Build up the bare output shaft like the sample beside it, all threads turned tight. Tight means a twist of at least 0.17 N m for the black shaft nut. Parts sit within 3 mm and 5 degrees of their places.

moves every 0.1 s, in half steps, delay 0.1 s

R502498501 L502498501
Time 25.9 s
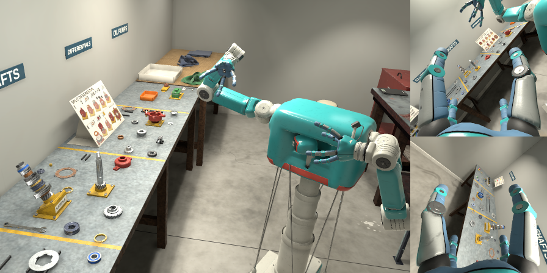C526 R523603598463537415408498539126t500427623i572500623m500572623r428500623e518640681 L607628514421514560559488580126t500573623i573500623m500427623r427500623e682684491

R502492501 L502492501
R501482503e502484505 L501482503e515478495
R501468503e504470506 L501468503e524460495
R503456503e503458508 L503456503e522448494
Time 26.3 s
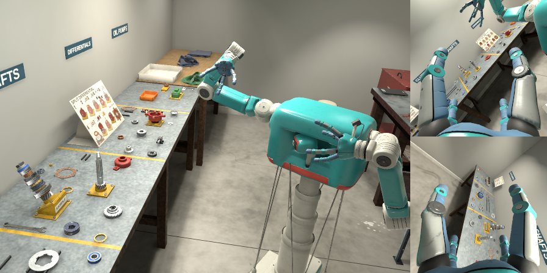C526 R523601598463537415408498539126t500427623i572500623m500572623r428500623e518638681 L607625514421514560559488580126t500573623i573500623m500427623r427500623e683682491

R504448502e509448510 L502448501e516444493
R502448501e509448510 L500448500e511446494
R500454500e506456507 L502454501e508454497
R499462502e501464503 L502462501e509460499
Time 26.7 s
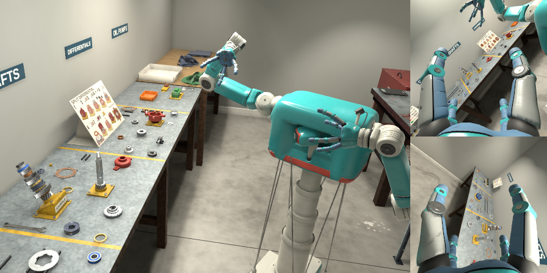C526 R524590598463537415408498539126t500427623i572500623m500572623r428500623e520627684 L607615514421514560559488580126t500573623i573500623m500427623r427500623e687670489

R501462503e499466502 L499464502e508462501
R502458501e501460503 L499458502e507458499
R502460501e501462503 L502458501e507458499
R502458501e501460503 L502458501e509458499
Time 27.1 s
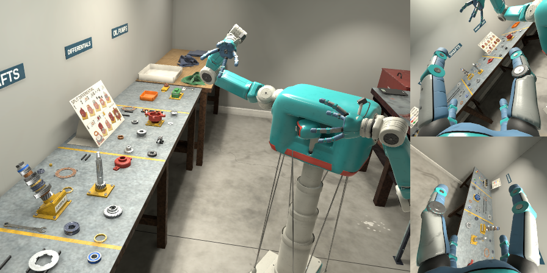C526 R523582598463537415408498539126t500427623i572500623m500572623r428500623e520618684 L607606514421514560559488580126t500573623i573500623m500427623r427500623e689660489

R500458500e501460503 L502458501e509456499
R500462500e499464502 L502462501e511458500
R502472501e496474498 L500472500e513466501
R502484501 L499486502e511482500
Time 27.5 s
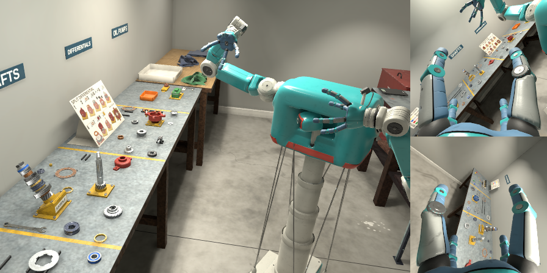C526 R523575598463537415408498539126t500427623i572500623m500572623r428500623e520609685 L607599514421514560559488580126t500573623i573500623m500427623r427500623e691650489

hold
hold
R501496503
hold
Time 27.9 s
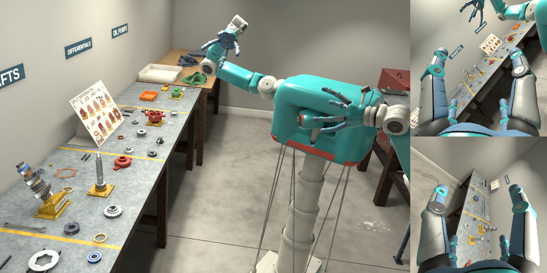C526 R523573598463537415408498539126t500427623i572500623m500572623r428500623e520608685 L607597514421514560559488580126t500573623i573500623m500427623r427500623e692648489

hold
B503500498
B510500494
B519500487
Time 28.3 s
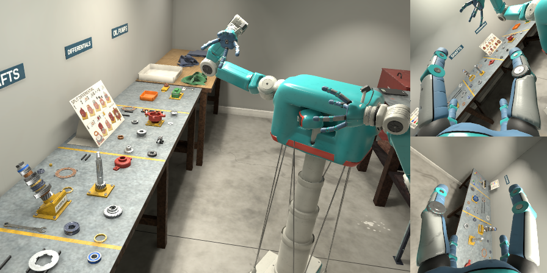C526 R523573598463537415408498539126t500427623i572500623m500572623r428500623e520608684 L607597514421514560559488580126t500573623i573500623m500427623r427500623e692648488

B527500480
B534499475
B541499470
B548498469
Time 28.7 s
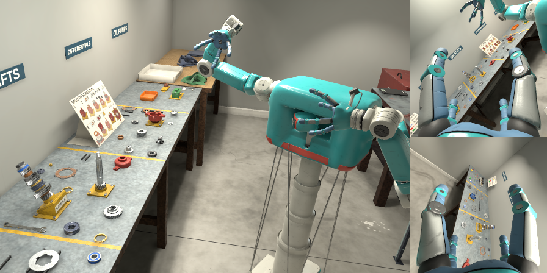C526 R514573595458537417411498545126t500427623i572500623m500572623r428500623e516608682 L593597506425514565563488576126t500573623i573500623m500427623r427500623e678648478

B555497466
R494500498 B560497463
B564496461
B567495462
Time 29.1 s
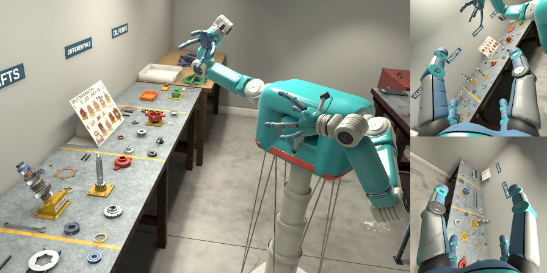C526 R497573591448537423416498555126t500427623i572500623m500572623r428500623e510608678 L565597494433514573572488568126t500573623i573500623m500427623r427500623e648648457

B568494466
B569494468
B569493469
B567493473
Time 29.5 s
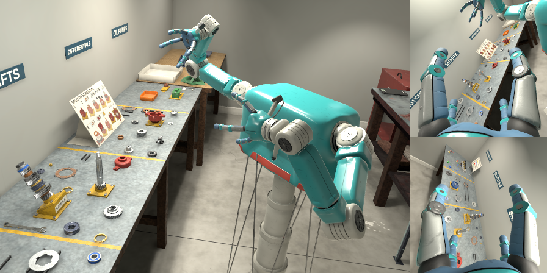C526 R476573590437537431426498567126t500427623i572500623m500572623r428500623e502608674 L529597484445514582581488557126t500573623i573500623m500427623r427500623e606648435

B565492478
B563492482
R500498500 B559492485
R498498499 L500498500 B553492488
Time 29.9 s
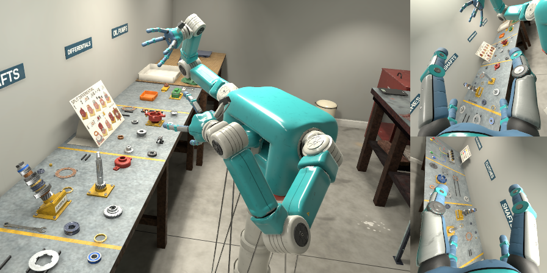C526 R459573591430537439434498575126t500427623i572500623m500572623r428500623e493608671 L499597479455514588587488547126t500573623i573500623m500427623r427500623e564648420

B547491493
B540491498
B532490502
B524490507
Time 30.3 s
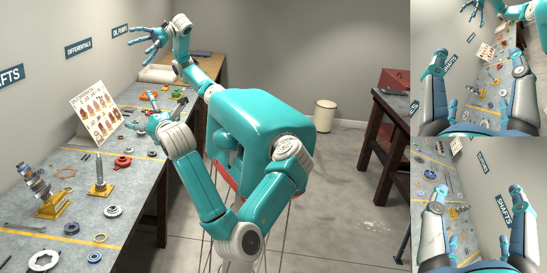C526 R442573592424537446442498581126t500427623i572500623m500572623r428500623e486608668 L471597477464514592592488538126t500573623i573500623m500427623r427500623e533648412

B516489512
hold
B500489522
B499490517
